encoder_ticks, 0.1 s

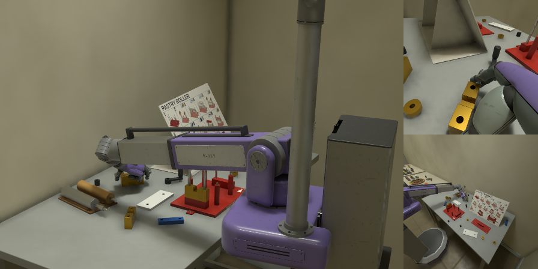R joints 19 77 215 -49 -79 145, 681 -381 894, 34 -42 -84, -78 -62 0, 93, tips 15 -8 122, 23 102 120, 6 103 123, -9 32 78, -18 32 70. Torso joints 712. Base. Camera -298 1559 1800, 32 -89 -32, -94 -35 1
2260,2924,215,1493,1148,3697,93,15,-8,122,23,102,120,6,103,123,-9,32,78,-18,32,70,712,0,0,2048

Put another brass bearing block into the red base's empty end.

2261,2924,215,1493,1148,3697,92,15,-5,122,23,99,121,6,100,123,-9,31,78,-18,32,70,712,0,0,2048
